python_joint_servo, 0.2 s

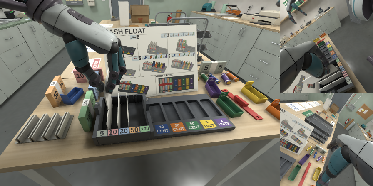R joints 47 110 22 107 105 -79 24, 595 -490 359, 0 0 -100, 100 0 0, 119, tips 21 -14 152, 30 130 154, 6 130 155. L joints 124 49 -59 125 114 -76 -10, 524 44 194, -1 -4 -100, 0 100 -4, 0, tips 21 -48 153, 30 -66 154, 6 -67 155. Torso joints 267. Base. Head -7 39. Camera 267 -10 367, 78 -9 -62, -12 -99 0
right.servo_j([0.817, 1.925, 0.379, 1.870, 1.840, -1.373, 0.417])
right.gripper.move(0.119)
right.move_thumb(0.021, -0.014, 0.152)
right.move_index(0.030, 0.130, 0.154)
right.move_middle(0.006, 0.130, 0.155)
left.servo_j([2.168, 0.858, -1.028, 2.184, 1.987, -1.321, -0.175])
left.gripper.move(0.000)
left.move_thumb(0.021, -0.048, 0.153)
left.move_index(0.030, -0.066, 0.154)
left.move_middle(0.006, -0.067, 0.155)
torso.move(0.267)
base.move(0.000, 0.000, 0.000)
head.move(-0.120, 0.673)

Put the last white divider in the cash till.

right.servo_j([0.817, 1.923, 0.378, 1.871, 1.840, -1.371, 0.419])
left.servo_j([2.151, 0.768, -1.080, 2.191, 1.883, -1.261, -0.107])
left.move_thumb(0.022, -0.061, 0.149)
left.move_index(0.029, -0.058, 0.151)
left.move_middle(0.006, -0.061, 0.152)
